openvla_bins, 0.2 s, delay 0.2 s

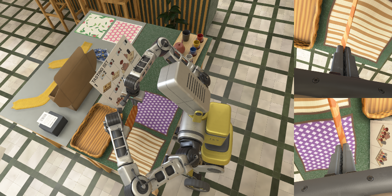R -68 28 1148, 1 49 87, -94 -29 18, 2. L -138 197 1054, 2 50 87, 94 29 -18, 3. Base. Camera 1186, -10 -52 -85

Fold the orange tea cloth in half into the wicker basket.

113 131 126 131 122 134 0 111 131 126 132 122 135 6 128 128 128
